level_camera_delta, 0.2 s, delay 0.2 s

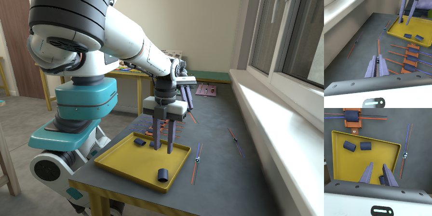R 15 326 512, 0 100 2, 92 0 -40, 36. L 139 281 801, 18 69 -70, -97 1 -23, 11. Base. Camera 378, 1 34 94, 100 -3 0

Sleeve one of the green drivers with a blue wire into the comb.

R501507417499460500500 L410501503504506502497 B500500500
